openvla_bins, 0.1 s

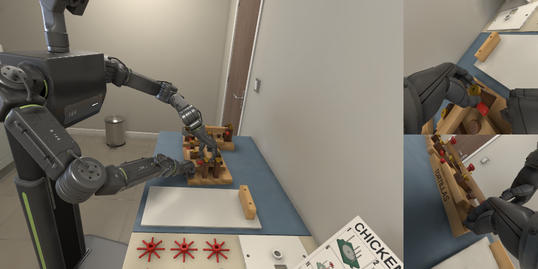R -49 182 985, 38 75 55, 57 -65 50, 0, tips 12 39 103, 19 40 105, 7 43 106, -9 36 47, -19 35 43. L 24 103 973, -9 91 41, -97 -17 15, 22, tips 13 -19 105, 20 -54 105, 5 -53 105, -8 -34 56, -18 -33 50. Base. Camera 1469, 10 -91 -41

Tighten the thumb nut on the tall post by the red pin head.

128 128 128 128 128 128 0 128 128 128 128 128 128 128 128 128 128 128 128 128 128 128 128 128 128 128 128 128 56 128 128 128 128 126 128 128 126 128 128 128 128 128 128 128 128 128 128
